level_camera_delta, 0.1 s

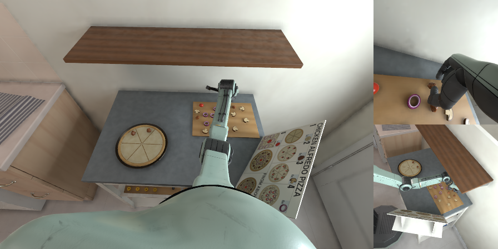R 238 741 713, 1 100 2, 52 -2 85, 15, tips 22 32 129, 23 81 131, 8 52 90, -13 48 79. Base. Head 26 54. Camera 772, 0 81 59, 100 0 0

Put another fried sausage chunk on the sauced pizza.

R501519502501501499499t500500500i500499500m500500500r500500500 B500500500
